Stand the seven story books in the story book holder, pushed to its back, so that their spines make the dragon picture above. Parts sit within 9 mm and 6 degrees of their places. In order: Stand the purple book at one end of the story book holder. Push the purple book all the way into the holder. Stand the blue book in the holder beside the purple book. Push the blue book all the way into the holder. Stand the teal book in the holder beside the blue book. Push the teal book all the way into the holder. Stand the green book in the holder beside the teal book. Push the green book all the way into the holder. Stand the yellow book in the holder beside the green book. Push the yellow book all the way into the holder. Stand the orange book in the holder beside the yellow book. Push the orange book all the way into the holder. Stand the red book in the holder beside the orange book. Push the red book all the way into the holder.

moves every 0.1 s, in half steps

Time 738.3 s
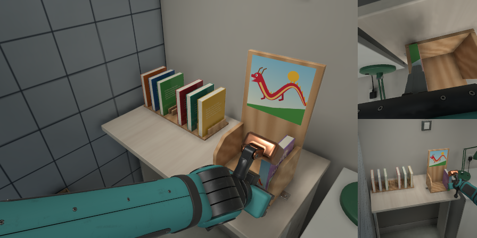C534 R543618345556562555430500571000

R520498520
R509498508
hold
hold
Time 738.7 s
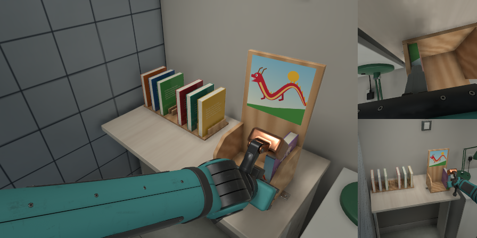C534 R547618349556562555430500571000

hold
R493492493
R484484485497498497500
R463464472490488490500
R442444468477476480500
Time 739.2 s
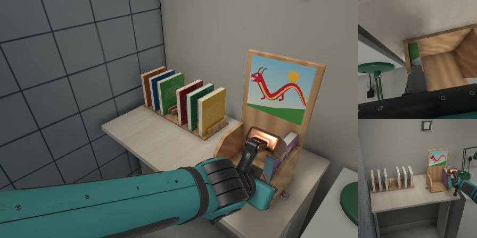C534 R546617348556562555429501571000

R421424491462460470500
R408416524448448463500
R399416563439440465500
R393418588433434468540
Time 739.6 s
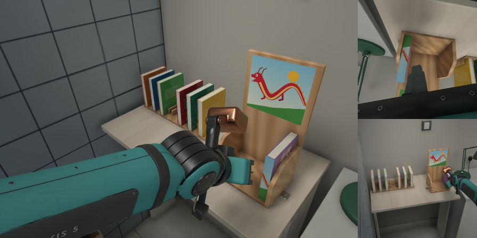C534 R530603350553566553416532544000

R388420604431432473500
R384428612433428474500
R380446615434424478500
R377466618435418480500
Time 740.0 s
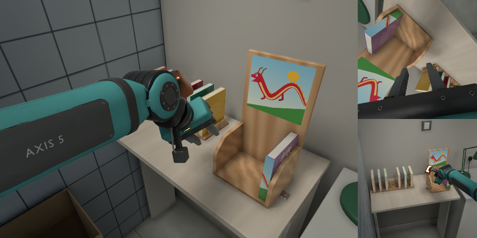C534 R511591367545578544416554491040

R376484619437414483500
R376496620439412486500
R378502621442410490500
R383504627445408493500
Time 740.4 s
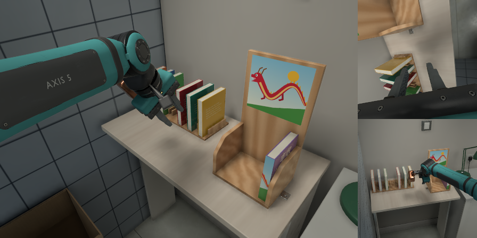C534 R491589387534588533441548435040

R402502642449408497500
R427502656454410499500
R454502667460414503500
R475504674464420504500
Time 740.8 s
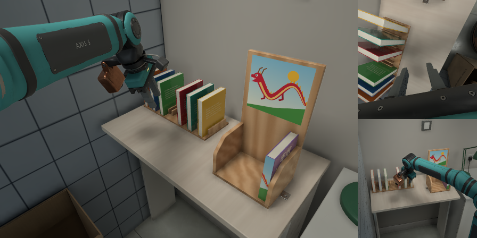C534 R478590412522595521485525404040

R488504676468422505500
R494502676472424507500
R495504674475424508500
R498506675478426508500
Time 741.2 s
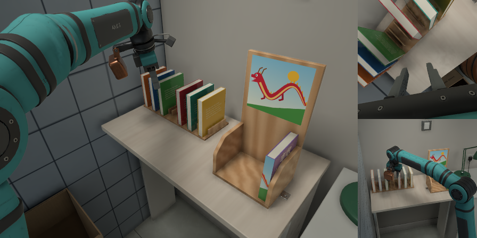C534 R476590442511599511529508405040

R500512671481428507500
R507514668485434505500
R513518654491448504500
R522520634495464504500
